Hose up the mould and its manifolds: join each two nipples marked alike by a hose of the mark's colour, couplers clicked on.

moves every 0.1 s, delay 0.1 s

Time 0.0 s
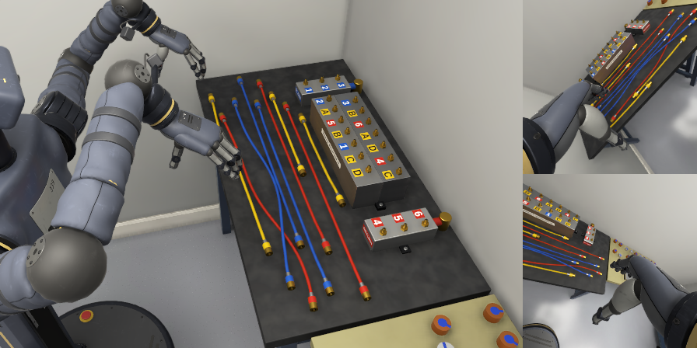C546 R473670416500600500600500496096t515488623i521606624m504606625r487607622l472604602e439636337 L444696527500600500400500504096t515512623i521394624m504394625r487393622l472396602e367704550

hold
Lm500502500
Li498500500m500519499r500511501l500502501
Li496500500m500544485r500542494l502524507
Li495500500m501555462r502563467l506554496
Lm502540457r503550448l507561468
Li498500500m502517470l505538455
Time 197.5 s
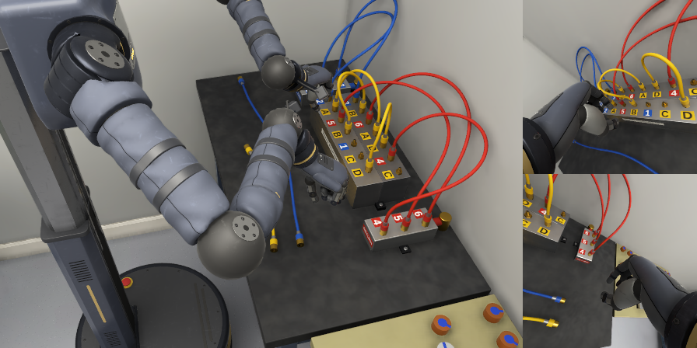C546 R533705426495600496600505493010t515530624i515564625m506544574r490540566l479539560e490645351 L537699501519596519436527428010t515471624i515436625m506456574r490460566l479461560e479643546

hold
hold
B500500502
B500500514
B500500532
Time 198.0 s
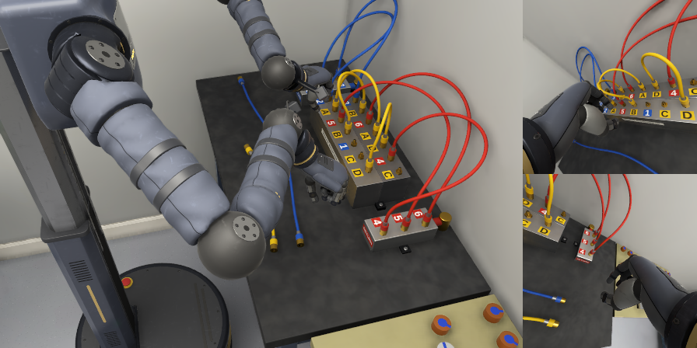C546 R533705426495600496600505493010t515530624i515564625m506544574r490540566l479539560e490645351 L537699501519596519436527428010t515471624i515436625m506456574r490460566l479461560e479643546

R500500503 L500500502 B500500547
L499500504 B500500552
B500500547
B500500533
L500499497 B500500514
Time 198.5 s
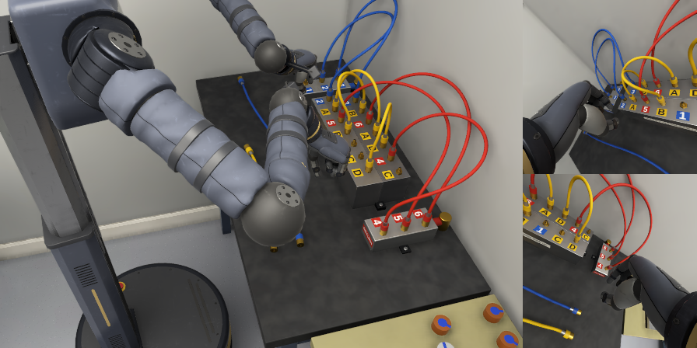C546 R536705448496600495600505509010t515530624i515564625m506544574r490540566l479539560e505645367 L528699523516596521449527418010t515471624i515436625m506456574r490460566l479461560e463643557

R500500495 L501499495
hold
hold
hold
hold
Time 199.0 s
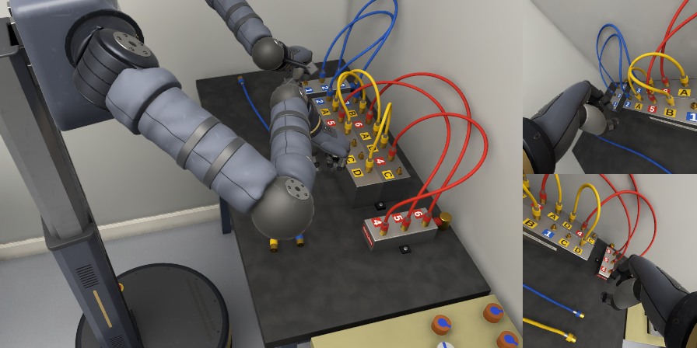C546 R536705450496600496599505511010t515530624i515564625m506544574r490540566l479539560e507645369 L526699524516596522451527417010t515471624i515436625m506456574r490460566l479461560e461643558

hold
hold
hold
hold
R496500495498500500500 L496502499501502503500
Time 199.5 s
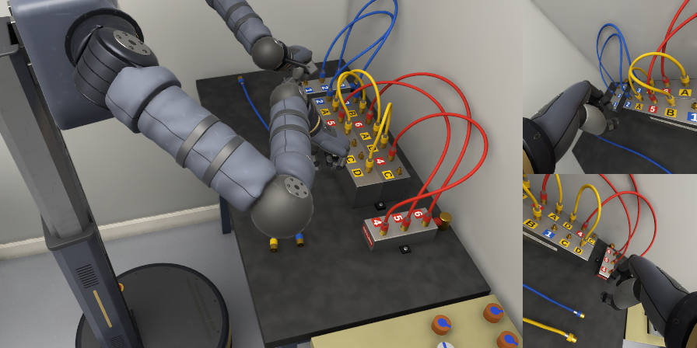C546 R536705450496600496599505511010t515530624i515564625m506544574r490540566l479539560e507645369 L526699525516596522451527417010t515471624i515436625m506456574r490460566l479461560e461643558

R491500489495501499500 L491504498503504506500
R487501482492502499500 L486505496505506508500
R484503477491502499500 L483508495506507510500
R481505473490502499500 L481511494507508512500
R480508471489502499500 L480514493508508513500
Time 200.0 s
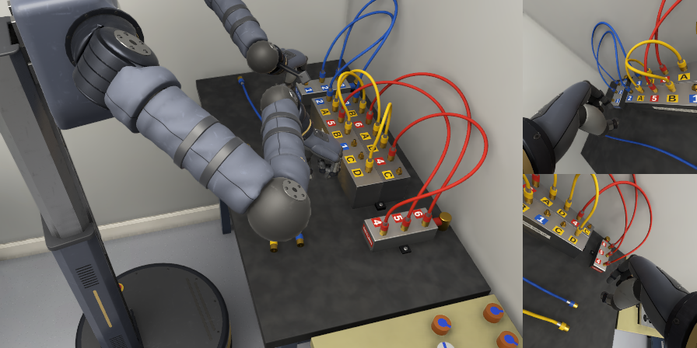C546 R531706442497599485600504509010t515530624i515564625m506544574r490540566l479539560e506645367 L520702523506596527441526423010t515471624i515436625m506456574r490460566l479461560e461643557

R479511471489502499500 L478517493508508514500e504502493
R478516470489502499500 L478521493507508514500e503504492
R479521469489502499500 L478526493507509513500e501510490
R479526469488501499500 L477533493507509513500e500513488
R479531471489502499500 L478538493507508513500e500516485
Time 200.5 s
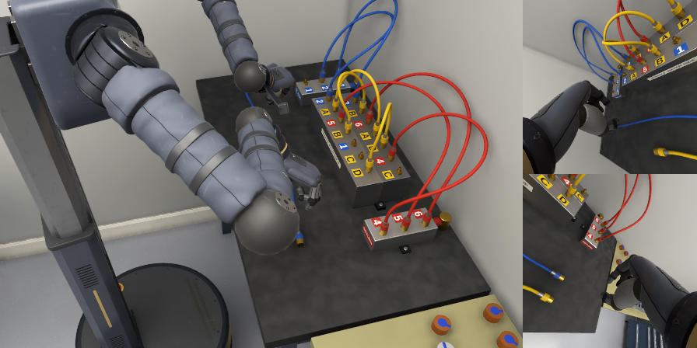C546 R520713425499594465600503504010t515530624i515564625m506544574r490540566l479539560e501646362 L508712520488590541424518438010t515471624i515436625m506456574r490460566l479461560e462646553

R481535473490502499500 L480541493507508512500e499519483
R483539475490502499500 L482545494506508511500e498522480
R484541478490501499500 L484546495506507511500e496522479
R487539483492501499500 L487543496505506509500e495521479
R491535488494501499500 L490539496504505507500e494519480
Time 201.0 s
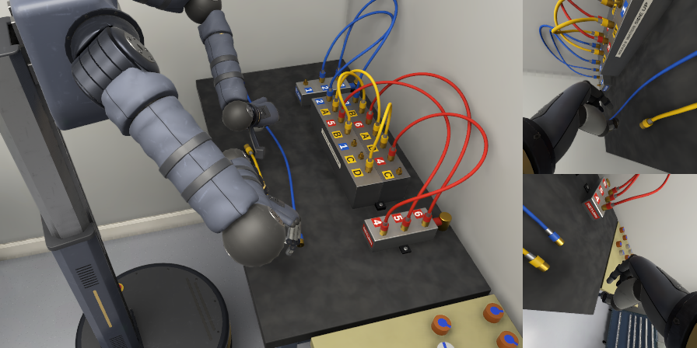C546 R510733409499585447600501501010t515530624i515564625m506544574r490540566l479539560e497655363 L497736517475579556412506452010t515471624i515436625m506456574r490460566l479461560e461657543

R494528493496501499500 L494531498502503505500e495515484
R497521497497501500500 L497522499501502503500
R499511499 L498511500
hold
L500500500500500500500
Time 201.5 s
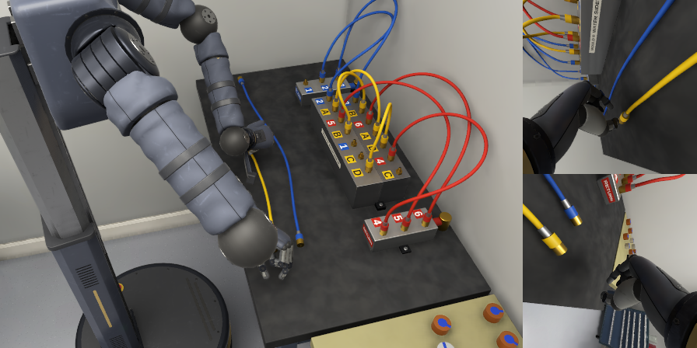C546 R507747405499581441600500499010t515530624i515564625m506544574r490540566l479539560e494662368 L493750516471574561410500457010t515471624i515436625m506456574r490460566l479461560e459664535

hold
hold
L497508498501500500500e494509496
L494516497502500501500e488517491
L495517498e488517490
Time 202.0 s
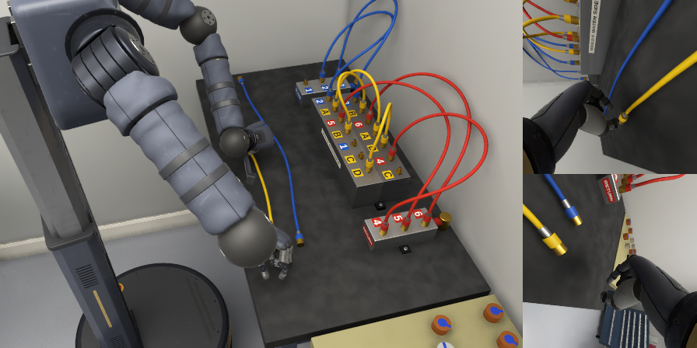C546 R507747405499581441600500499010t515530624i515564625m506544574r490540566l479539560e494662368 L493752516471574561410500457010t515471624i515436625m506456574r490460566l479461560e458666534

L498514500e491512493
L499509501e494508496
L500504500e495506499
hold
R500500500
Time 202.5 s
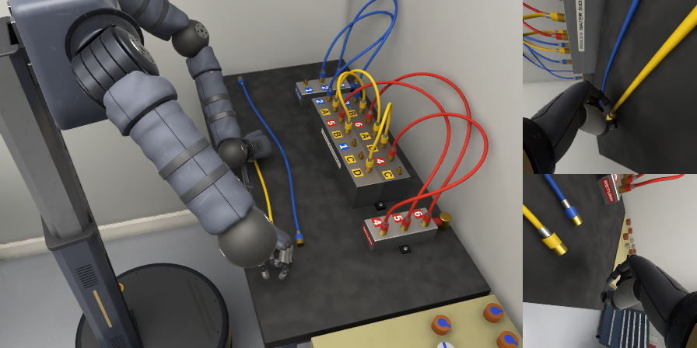C546 R507747405499581441600500499010t515530624i515564625m506544574r490540566l479539560e495662368 L492758515471573562410500457010t515471624i515436625m506456574r490460566l479461560e453672531

L500500501
Lt500495500i500505500
hold
Lt500495500i500505500
Lt500496500i501505500
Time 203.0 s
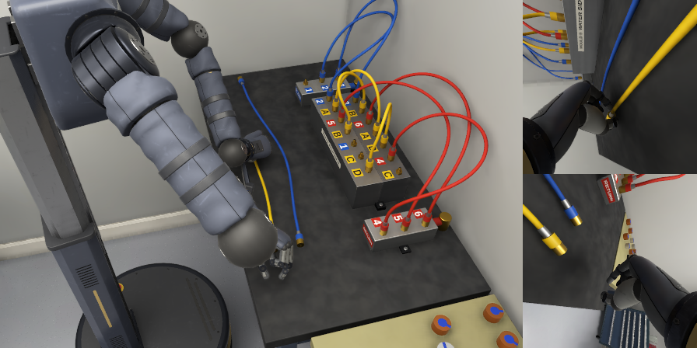C546 R507747405499581441600500499010t515530624i515564625m506544574r490540566l479539560e495662368 L492758515471573562410500457005t515468624i515439626m506456574r490460566l479461560e453672531

Lt500496500i501505500
Lt500499500i500502500
Lt501495498i501506498m500500499r500500499l500500499
Lt501491497i501510496m500500497r501500497l501500497
Lt501492497i501508497
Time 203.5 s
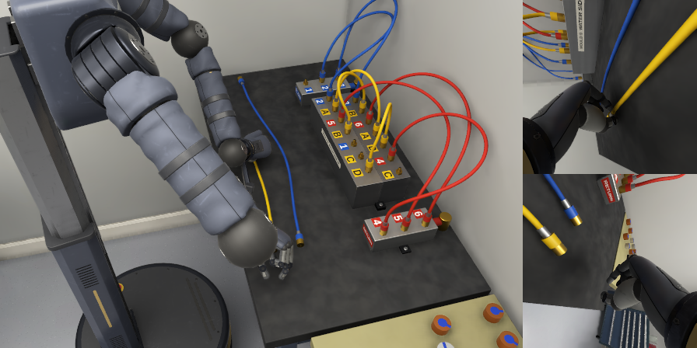C546 R507747405499581441600500499010t515530624i515564625m506544574r490540566l479539560e495662368 L492758515471573562410500457001t515465625i516442626m506456574r490460566l478461560e453672531

Lt500494498i501506498m500500497r500500497l501500497
Lm500500497r500500497l500500498
Lt500494499m500500497l500500498
Lm500500497r500499498l500499498
hold
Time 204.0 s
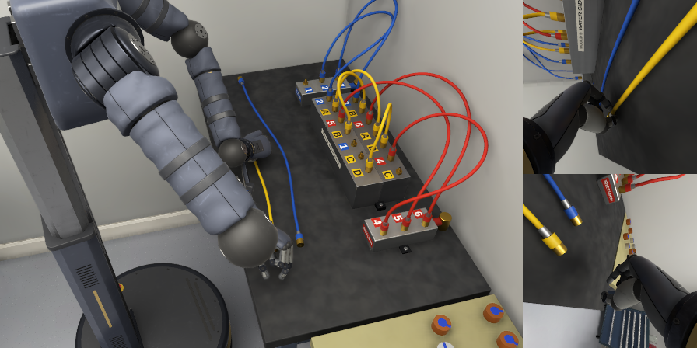C546 R507747405499581441600500499010t515530624i515564625m506544574r490540566l479539560e495662368 L492758515471573562410500457001t515465624i516443625m507456569r490460561l479461556e453672531

hold
hold
R500500502 L500498500497500499500
R500500505 L500496500493500497500
R500500510 L500494501490500495500
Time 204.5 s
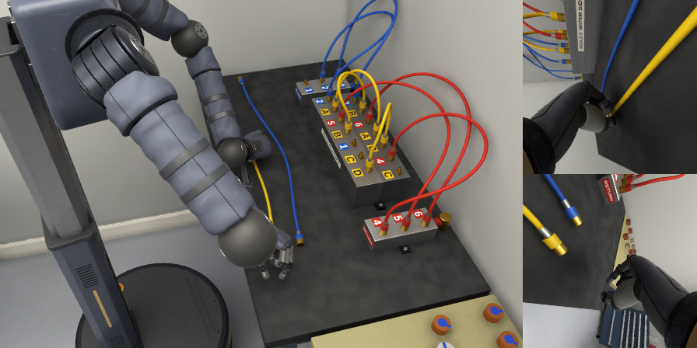C546 R507747405499581441600500499010t515530624i515564625m506544574r490540566l479539560e495662368 L492758515471574561410500457001t515465625i516443625m507456568r490459560l479460554e453672532

R500500513e504505511 L499493502488500494500
R500501516e505506513 L499492502486500493500
R500501519500499500500 L500491501485500493500
R500501523 L500491500484499493500
R500502526 L500491500484499493500
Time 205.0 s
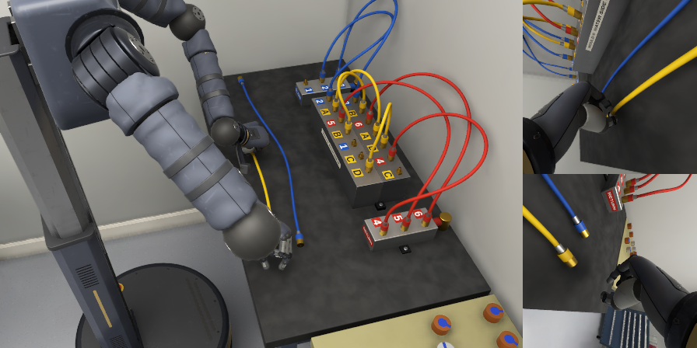C546 R507747413499581441600500500010t515530624i515564625m506544574r490540566l479539560e496666374 L492755515481589541409500458001t515465625i516443625m507456568r490459560l479460554e450669547

R500502530500499500500 L500492500485500493500
R500502534501498500500 L500493500485500493500t501493498i501507498m500500499r500499499e488491524
R500503536501498500500 L500494500486500494500t501494498i501506498l500500499
R500503535e503510531 L500494499488500495500
R500502529500499500500 L500496499490500496500
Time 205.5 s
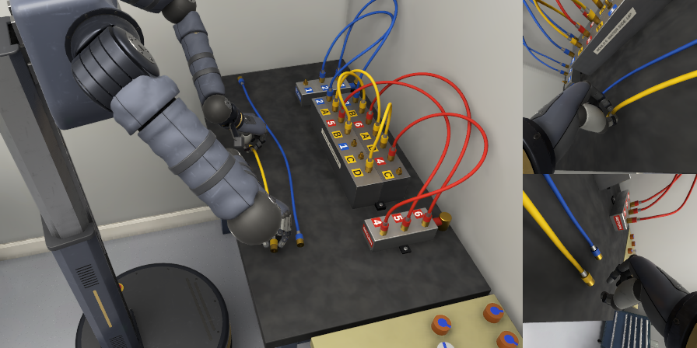C546 R507749430501581442600500502010t515530624i515564625m506544574r490540566l479539560e497673387 L493751514494599514410500457001t515465625i516443626m507456567r490459560l479460554e442664561

R500501522 L500497500494500497500
R500501511 L500499500497500498500
hold
R500500499
hold
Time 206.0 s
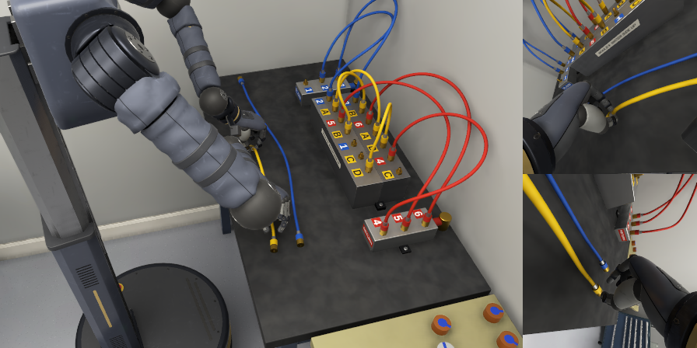C546 R507749440501581442600500503010t515530624i515564625m506544574r490540566l479539560e497675396 L493749513499600503410500457001t515465624i516443625m507456567r490459559l478460553e439664565

hold
hold
hold
R500501500
hold
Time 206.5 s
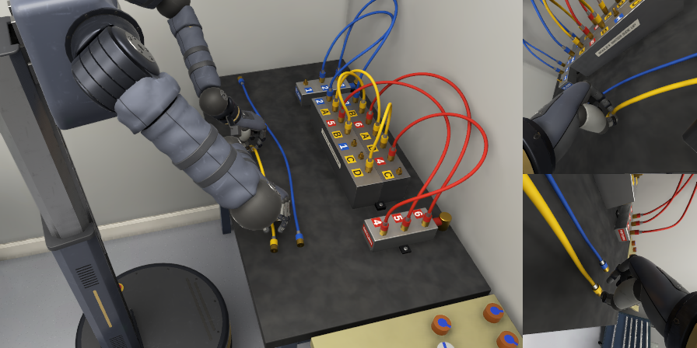C546 R507749440501581442600500503010t515530624i515564625m506544574r490540566l479539560e497675396 L493750513499600503410500457001t515465624i516443625m507456567r490459559l478460553e439664565

R500500500500499500500
hold
hold
R500509500498503500500
R500518500497504500500
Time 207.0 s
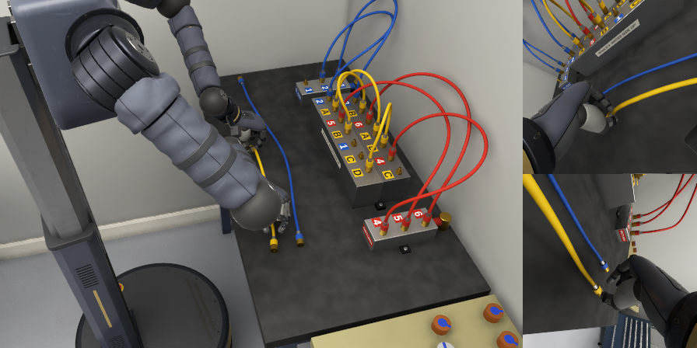C546 R507750440502581442600500504010t515530624i515564625m506544574r490540566l479539560e497675396 L493750513499600503410500457001t515465624i516443625m507456567r490459559l478460553e439664565

R500519500498503500500
R500516500
R500510500
R500504499
hold
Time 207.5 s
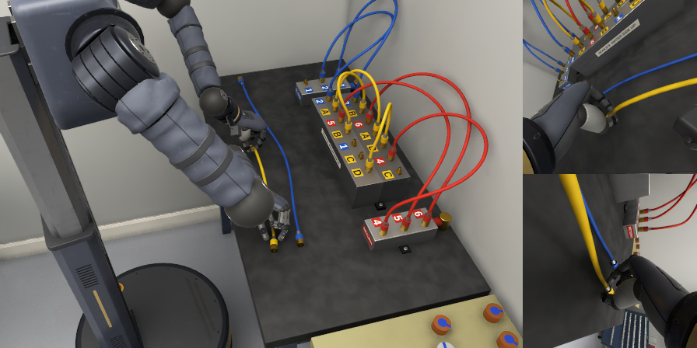C546 R507758440499579439600500499010t515530624i515564625m506544574r490540566l479539560e494679400 L493750513499600503410500457001t515465624i516443625m507456567r490459559l478460553e439664565

hold
Rt500503500i500497500
Rt500504500i501496500
Rt500504500
Rt500504500i500496500
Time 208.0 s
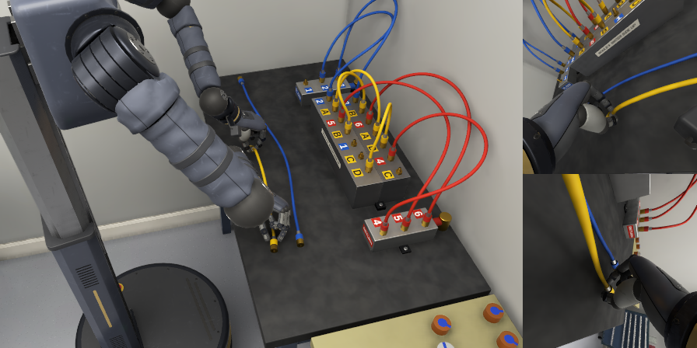C546 R507758440499579439600500499005t515532624i516561625m506544574r490540566l479539560e494679400 L493750513499600503410500457001t515465624i516443625m507456567r490459559l478460553e439664565

Rt500504500i500496500
Rt500504500i500496500
Rt500501500i500499500
Rt501505498i501495498m500500499r500500499l500500499
Rt501509497i502490497m500500497r500500497l500500497
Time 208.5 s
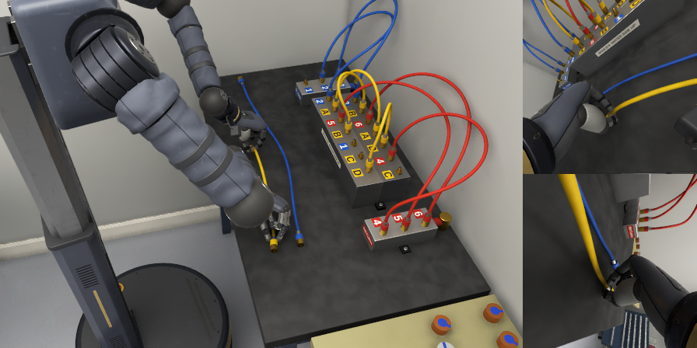C546 R507758440499579439600500499002t515535625i516559626m506544574r490540566l479539560e494679400 L493750513499600503410500457001t515465624i516443625m507456567r490459559l478460553e439664565

Rt500507497i501493497l501500497
Rt500504499i500495499m500500497r500500497
Rm500500497r500500497l501500497
Ri501495499m500500497
Rt501505499m500500497r499501498l500501499
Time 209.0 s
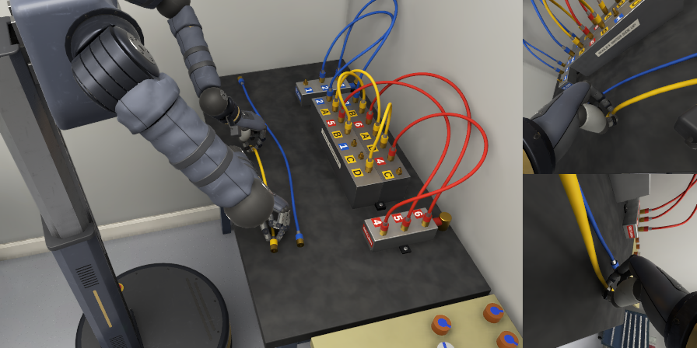C546 R507758440499579439600500499001t515535624i516558626m506544570r491540561l480539555e494679400 L493750513499600503410500457001t515465624i516443625m507456567r490459559l478460553e439664565

Rl500501499
R500499500 L500499499
R501490503503500499500 L501495499499499499500
R503478505506501499500 L502489500497499498500
R508467506510501499500e514484483 L506482501494498497500
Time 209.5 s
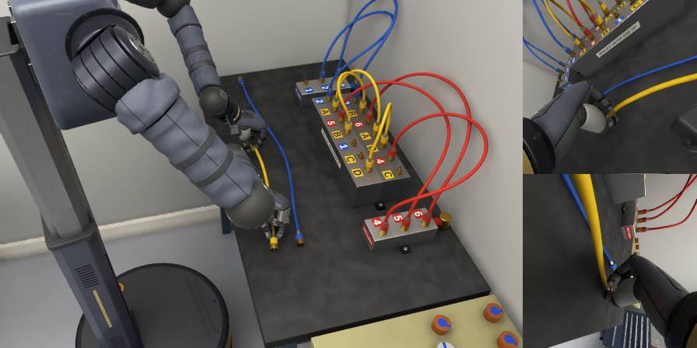C546 R507755441500581442600500499001t515535624i516558626m506544567r490541560l479540554e494678399 L493748513500600502410501456001t515465624i516443625m507456567r490459559l478460553e439664565

R514459508513501499500 L510476500492498496500
R520456508515501498500t501507498i501493498m500500499r500501499l500501500 L514471500491498494500e497487513
R525457507517502498500t501508498m500500498l500501499 L518468500490497494500e498485513
R529460507518502498500t500509497i501491497m500500497r500501498l500501498 L520467499489497494500e498487511
R531463506518502498500t500511497i501490497r500501498 L522468497489497493500e498489509
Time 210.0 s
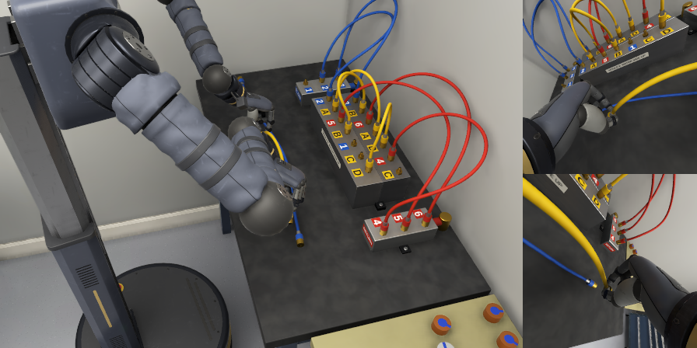C546 R518733446501594467600498496001t515535624i516558626m506544566r490541559l478541553e502667387 L501733512510598486412502452001t515465624i516443625m507456567r490459559l478460553e436658572

R532466506518501498500t501512496i502489496m500500498r500501498l500501498 L523470495490496493500
R533469506517501498500i502488496r500501498 L523472493490496494500
R534473506517502498500t501512496m500501498 L524475489491495494500
R536477506518502498500 L525478486492494493500
R537481506518501498500e500483483 L525482483493494493500e513504488
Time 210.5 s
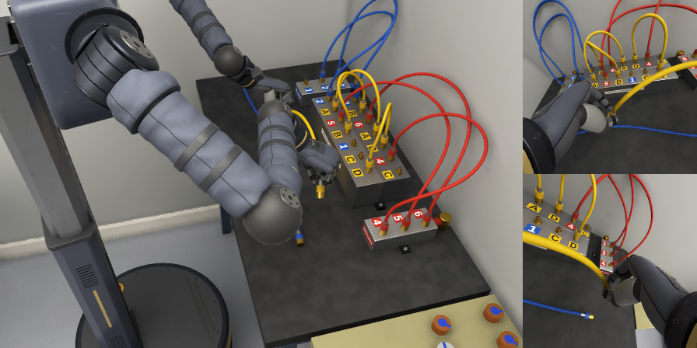C546 R536716451504600500600496492000t515536624i516557626m506545563r490543556l478542551e504656374 L515717508524592469417503445001t515465624i516443625m507456567r490459559l478460553e437654574

R537484506518501498500 L526485483494493493500e515505485
R536487506518502498500 L527488483494493494500e515508482
R536491506518502498500 L526491485494493494500e514508481
R535494506518501498500 L526493489494493494500
R534495506518502497500 L526495492494494495500
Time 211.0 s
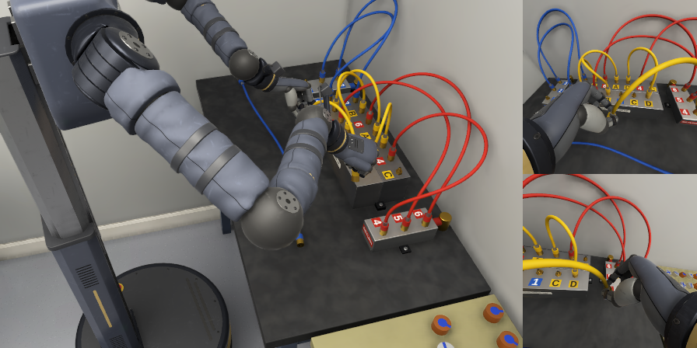C546 R557709456507594534599497488001t515536624i516557626m506546563r490543556l478542551e504650367 L530710499539584463425505434001t515465624i516443625m507456567r490459559l478460553e445658565

R533498507518502498500 L526496496493495495500
R532501509518501498500 L527497500493496495500
R531503511518502498500 L529499503493497495500e508501490
R531506514518502498500 L531502502493497495500t500493498
R532511522517502497500 L536507499493497495500t500492498i501507498
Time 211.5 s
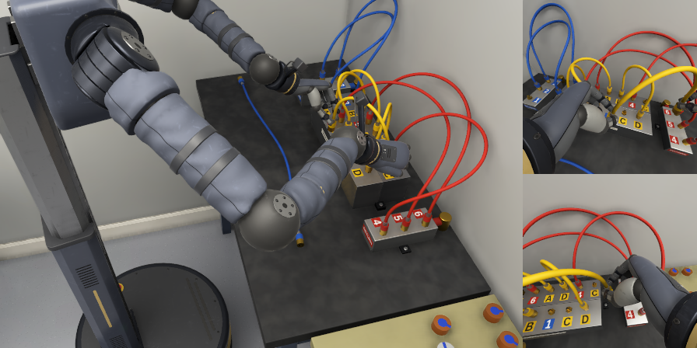C546 R576708462511577563599499484001t515536624i516557626m506546563r490543556l478542551e503653369 L546708498550575456431503427001t515465624i516443625m507456567r490459559l478460553e449660558

R531516528516502497500e504524535 L539513494494497496500t501491497i502509497m500500498r499499498l500499499
R523523528513501499500e503524539 L535520491495497497500t501490497i501510497m500500497
R516527524508501499500e499524538 L527525490497498497500t501489497i501511496r500499498l500499498
R507527515504501499500 L515523493t501488497i502512496m500499498r500499498
R501521508 L505518496
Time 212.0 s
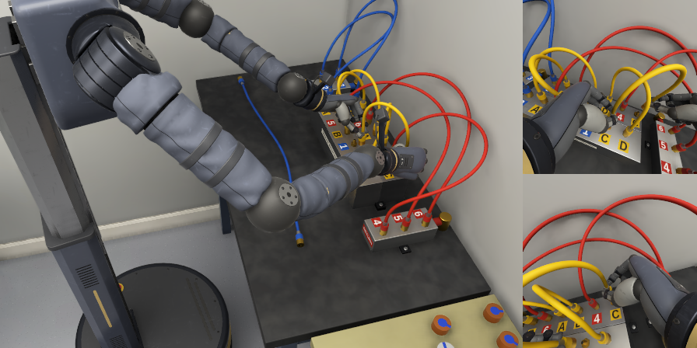C546 R589718476515559579598500482001t515536624i516557626m506546563r490543556l478542551e504664387 L565718494556567452435500424000t515465624i516443626m507456564r490458557l478458552e456664542

R499511504 L501510499
L499503499499500500500t501492497i501509497
Lt501495498i501507498m500501501
L500500500m500501502r500501502l501501501
Ll501501502
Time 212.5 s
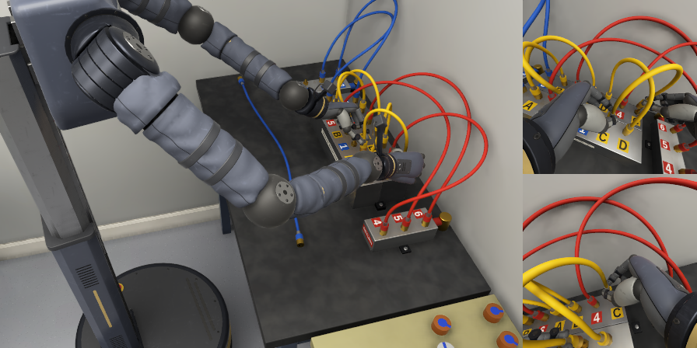C546 R589722477515559579598500481001t515536624i516557626m506546563r490543556l478542551e503668392 L566722493556567451435500424001t515465624i516443626m507455564r490457556l478458551e457666537

R499500501496500501500 L500500500501500502500m500500502r500501502
R499500501493500502500 L500501500502500505500
R500500501492500502500 L501502500502500506500
R499501500492500502500 L501502500501500505500
R500502500494500501500 L500503500501500503500
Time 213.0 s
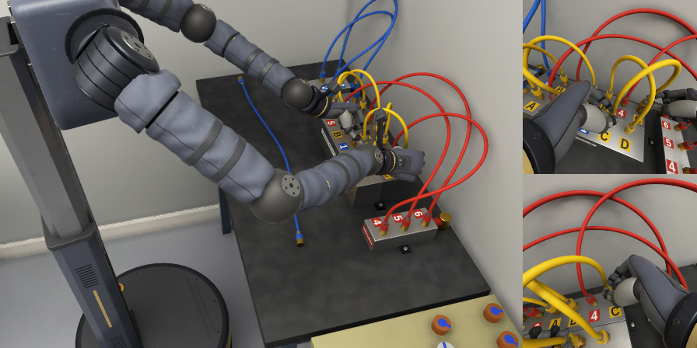C546 R589723477514567573598501481001t515536624i516557626m506546563r490543556l478542551e506665392 L566723493552571453435497424001t515465624i517443626m507456566r490458559l479459553e459664536

R500503500 L500504500
R499505500 L500504500e502498498
R499505500 L499505500
R500506500 L499506500
R500508500 L500507500
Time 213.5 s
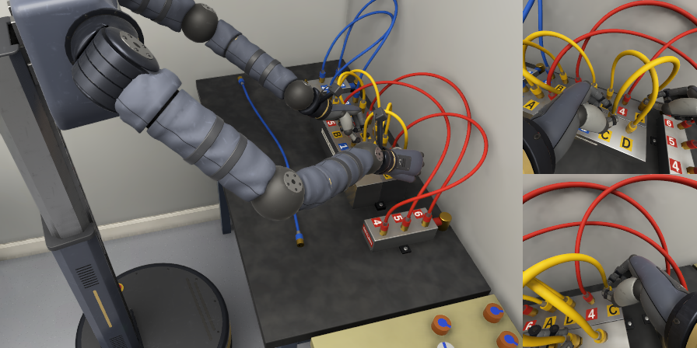C546 R589725477513569571598500481000t515536624i516557626m506546563r490543556l478542551e507664393 L566725493551572453435496424001t515465624i517443626m507456566r490458559l479459553e460663535

R499507500 L500507500t500492498i500508497
L500506500500500501500t500491498i501509497
Lt500490498i501510497m500500498r500499499l500499499
Lt500489497i501511497r500499498
Lt500488496i501512496m500500498l500499498
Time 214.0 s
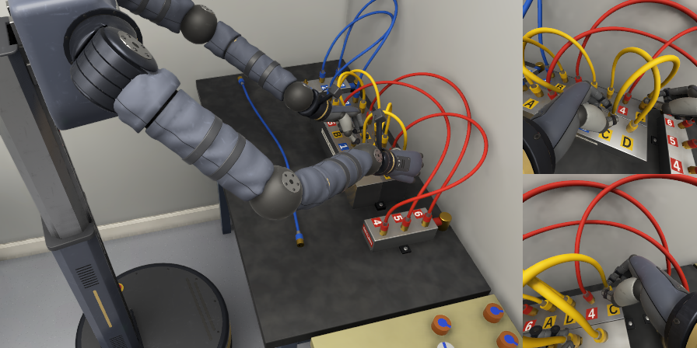C546 R589725477514569571598500481000t516536624i516557626m506546563r490543556l478542551e506665394 L566726493551572453435496424000t516465625i516443626m507455565r490458558l478459553e460664534

Lt500487496i502513496m500500498r500499498
R500507499t501513496i502487495 L500505500t501485495i503514494
R501511499t501514495i502486494 L500509500t501484495i503515494
R501516499t501515495 L501514499i502516494
R501519499 L501518499
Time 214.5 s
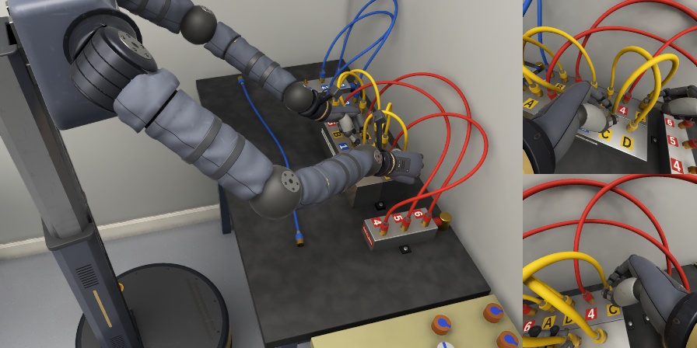C546 R589726477514569571598500481000t516536624i516557625m506546563r490543556l478542551e506665394 L566726493551572453435497424000t516464625i517444626m507455563r490457556l478458551e460664534

R500521498 L500521501
R500524498 L499524501
R500526498 L500524499
R500526498
hold
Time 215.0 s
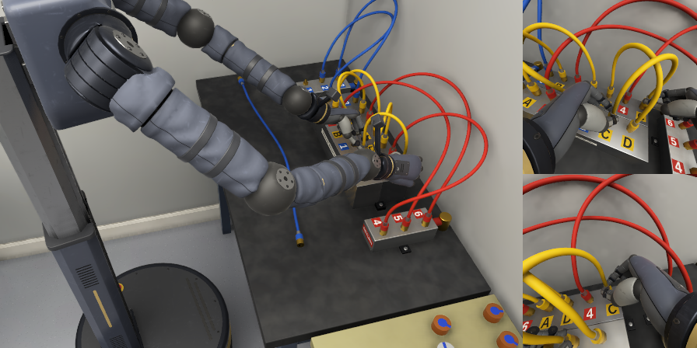C546 R589728477515568572598498481000t518537624i516558625m506546563r490543556l478542551e505667397 L566728493552571453435498424000t516465625i516444626m507455563r490457556l478458551e460665530

hold
R499514499 L501514500
R498506500 L501506500i502514495
R499502501t499509497i502490497m500499503r500500502l501499501 L501502500t500489496i502510496m500500502r500501502l500501501e501497507
R498499499t498500499i500499499m500500504r500499504l501499502 L499499501t499499499i500499499m500501507r500501503l501501503e501496506
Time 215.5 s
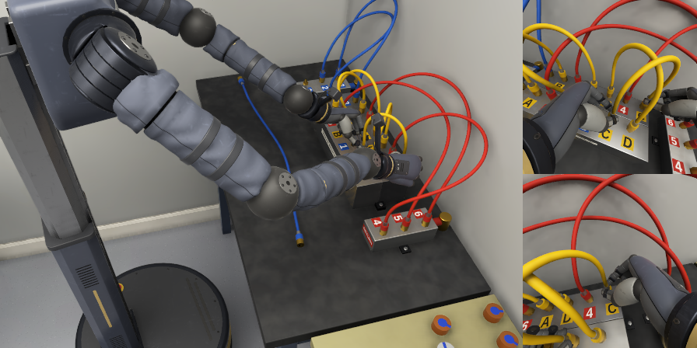C546 R589728477514569571598499481000t517537624i516558625m506545563r490543556l478542551e505667395 L566728493551572453435497424000t516465625i516444626m507455563r490457556l478458551e459665532

R497493492t498493500i499506500m500499509r500499506l501498507e503490487 L493493504t499505500i499493500r500502508l501503506e497497514
R495485484498500500500t499492500i499506500m500499505r500499504 L484485508501500501500t500506500i499492500m499500508r500502507l501502507
R490477479493499500500t499493501m500500503 L471480510504501502500i499493500l500501505
R485474479488498501500t500497500m500500502r500500502l500500502 L462479509506503503500i499497500m500501503
R481477484485499502500 L460483511508504505500i500499500m500500502r500500502l500500501e486490536
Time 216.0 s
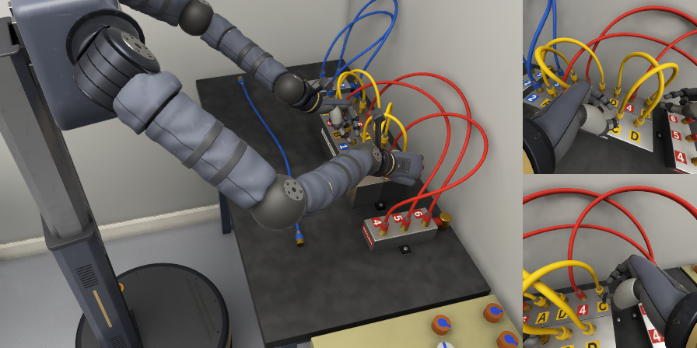C546 R586721469513574566598499482010t515529624i515564625m507544570r490541562l479540558e506662386 L557721497548576456434498425010t515471625i515436625m506456573r490460565l479461559e456664544

R476482490483499502500m500500502r500500502 L461489515511504506500m500500501e488487533
R473486494482499502500m500500502r500500502l500499501 L464493521512505506500e488487530
R470489497481499502500 L466496526513505507500e487486529
R468492499481499502500i500499500r500499501 L467498531514505508500e487485528
R467494499482499501500m500500501r500499501 L468500535514505508500e486484527
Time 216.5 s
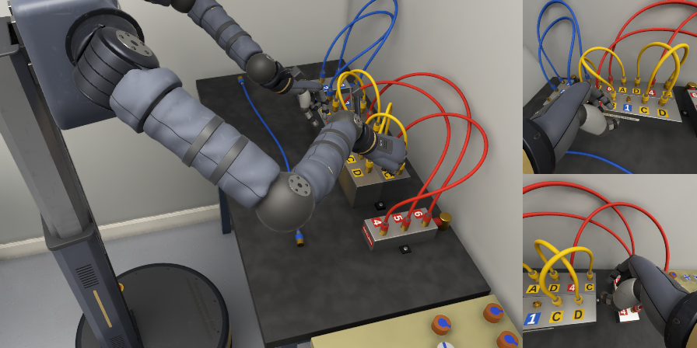C546 R571713464510592538599496484011t515529624i515565625m507544573r490541565l479539560e509652377 L536716508536589470428506431010t515471625i515435625m506456574r490460566l479461559e448657562

R468496498483498501500 L470501539514506508500e485483526
R471499497483498501500 L472502541514505508500e484482525
R474502495484498501500 L474504542514505508500e483483523
R477505494486498501500 L476504543513505509500e483484521
R479508492487497501500 L477505544512504509500e483485519
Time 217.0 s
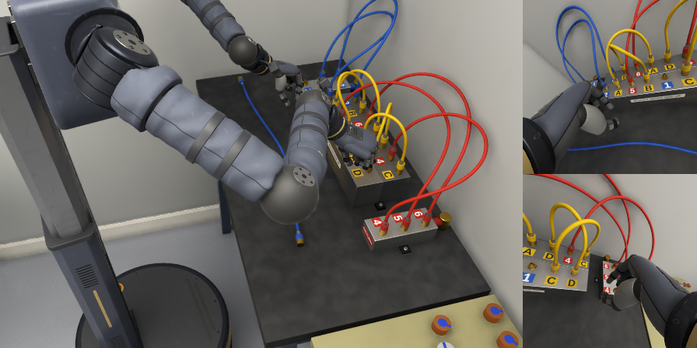C546 R555712460508599508599493489010t515529624i515564625m507544574r490540566l479539560e511651380 L519718531519598493420511441010t515471625i515435625m506456574r490460566l479461559e439648576

R481509491488497501500 L477507544512504508500e482486517
R482511490488497501500 L479508544512504508500e483486515
R482514491488497501500 L480510544512504508500e484489512
R482516491488497501500 L480512545512505508500e485491510
R482518491487497502500 L479514544513505509500e486493509
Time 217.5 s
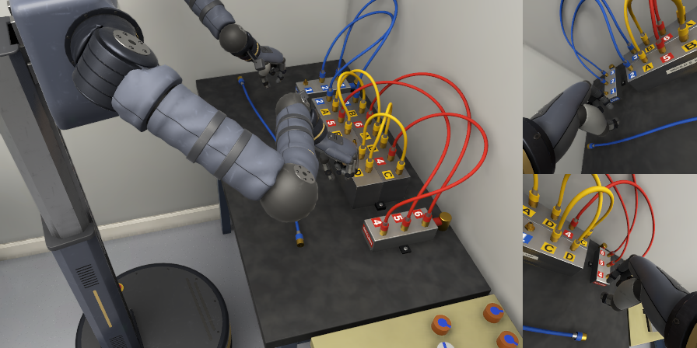C546 R545718454507599485600492496010t515529624i515564625m507544574r490540566l479539560e511653383 L506722556504599515414511450010t515471625i515435625m506456574r490460566l479461559e430641585

R481520491487497502500 L480516543513504509500e488496507
R481522492487497501500 L480518543513504508500e490498505
R480524492486497501500 L479520542513505508500e491500503
R479525493485497502500 L479521540513505508500e494503501
R479527494485497502500 L479524539514505508500e497506499
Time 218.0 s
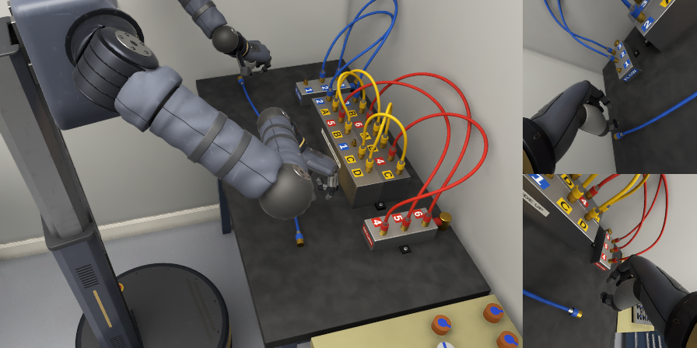C546 R534730448506592460600495504010t515529624i515564625m507544574r490540566l479539560e510658389 L493732581490592539409507460010t515471625i515435625m506456574r490460566l479461559e423639588

R479530495485497501500 L480527538514505508500
R481531496485497501500 L482528533513504508500
R484532496486498502500 L485528527512504507500
R490528498489498501500 L490525517509504506500
R494521499493498500500e494509517 L495520508506503504500
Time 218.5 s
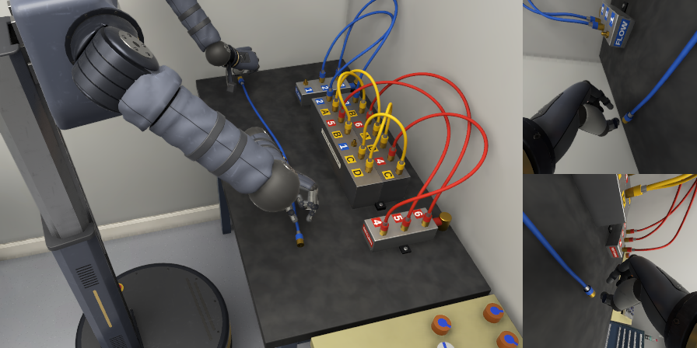C546 R524746444507577437600500510010t515529624i515564625m507544574r490540566l479539560e505668401 L483746600482577560405501469010t515471625i515435625m506456574r490460566l479461559e422645586

R497511499497499500500 L498511503503501502500
hold
R500501500 L500500500
hold
R500501500500501500500 L499502500501500500500
